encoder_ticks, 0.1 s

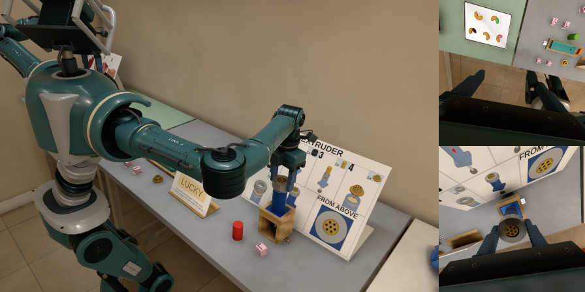R joints 95 87 -93 100 -90 92 -158, 383 -490 1002, 0 0 -100, -15 -99 0, 54. L joints 35 117 -6 125 127 -101 28, 252 382 1181, 0 0 -100, 0 -100 0, 110. Torso joints 420. Base. Camera -285 -893 1546, 62 62 -49, 71 -70 1
3133,3038,992,3187,1030,3100,247,54,2444,3384,1975,3466,3489,904,2367,110,420,0,0,2048

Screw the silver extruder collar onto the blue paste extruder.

3135,3036,994,3181,1036,3105,243,45,2445,3384,1974,3466,3488,904,2367,110,420,0,0,2048
